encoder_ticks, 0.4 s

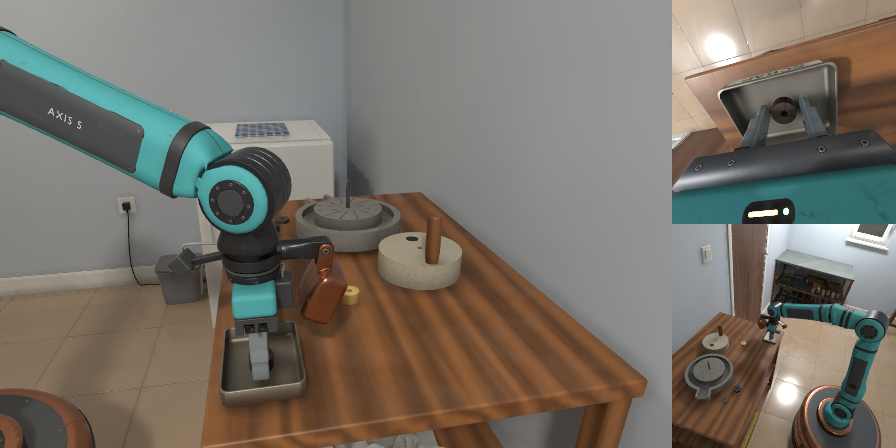R joints 31 7 107 0 66 -20, 608 -330 818, 0 0 -100, 19 98 0, 42. Camera 537 -803 1185, 32 87 -37, 94 -35 -1
2401,2126,3265,2046,2799,1818,42

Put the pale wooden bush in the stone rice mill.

2399,2119,3246,2046,2826,1820,42
